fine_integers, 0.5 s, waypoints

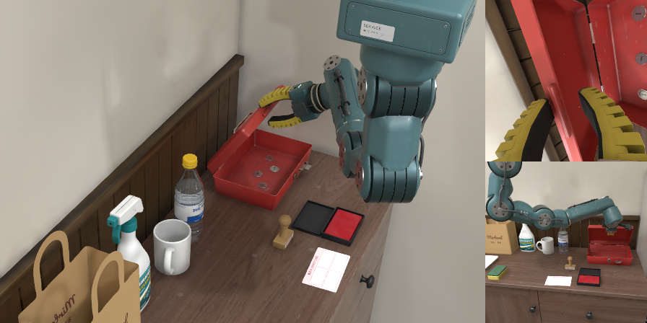R 387 352 991, 3 85 -52, -2 -52 -85, 35. Base. Camera -1184 -191 1995, 77 29 -57, 39 -92 5
38653,35173,99129,-21213,369,-226,3534,0,0,0

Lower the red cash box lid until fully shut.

38521,30937,95066,-20418,366,-177,8913,-22,3,1
